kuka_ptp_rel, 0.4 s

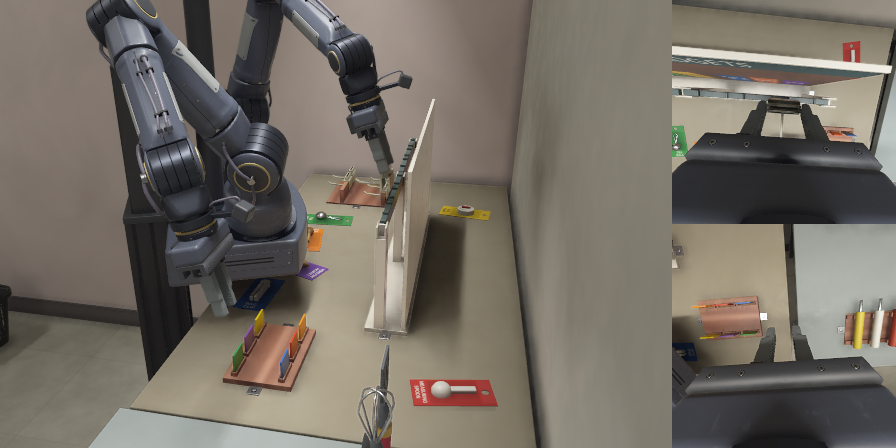R joints 16 -40 -78 121 -30 45 -61, -27 -504 223, 23 -11 -97, -40 -91 0, 24. L joints -69 40 -6 92 -21 52 50, 319 -198 331, 30 -15 -94, -42 -91 1, 49. Torso joints 567. Base. Camera -27 -1351 717, 19 90 -40, 98 -21 0

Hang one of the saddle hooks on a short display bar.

R: PTP_REL {A1 0.23, A2 -0.04, A3 0.18, A4 0.13, A5 0.00, A6 -0.01, A7 -0.02}
L: PTP_REL {A1 -2.39, A2 6.23, A3 -0.28, A4 -3.75, A5 -0.44, A6 -0.88, A7 3.76}
L: GRIP(30.0)
